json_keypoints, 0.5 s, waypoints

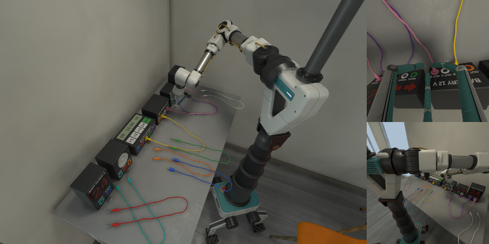R 365 -525 98, 7 -24 -97, 98 19 2, 25, tips 0 -19 199, 16 9 199, -16 9 200. Base. Camera 576 498 1029, -18 -66 -73, -98 22 4
{"arm": {"points": [356.9, -495.5, 213.9, 343.4, -528.9, 97.3, 387.3, -520.2, 98.3], "thumb": [0.0, -18.8, 199.4], "index": [16.4, 9.3, 199.4], "middle": [-16.4, 8.9, 199.7]}, "base": [0.0, 0.0, 0.000]}

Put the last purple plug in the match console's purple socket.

{"arm": {"points": [331.2, -561.0, 215.0, 305.2, -582.5, 97.7, 345.2, -601.4, 100.7], "thumb": [0.0, -18.6, 199.3], "index": [16.8, 9.9, 199.8], "middle": [-17.0, 9.4, 199.9]}, "base": [0.0, 0.1, 0.000]}
